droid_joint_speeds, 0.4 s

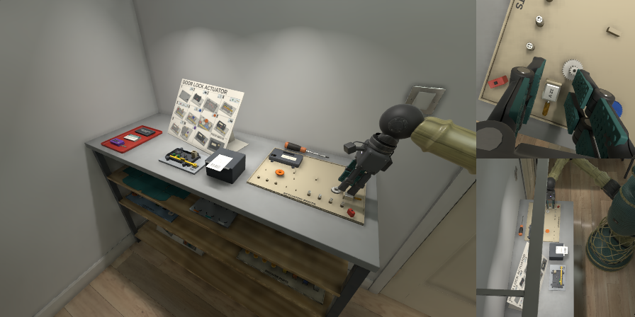R joints 146 87 48 123 -76 -88 -20, 556 -454 68, 14 20 -97, 83 -56 1, 35. Torso joints 482. Base. Camera 138 -19 490, 82 -14 -55, -17 -98 0

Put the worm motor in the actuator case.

[0.00, 0.01, 0.00, 0.00, 0.00, 0.00, 0.00, 0.68, 0.000, 0.000, 0.000, 0.000]
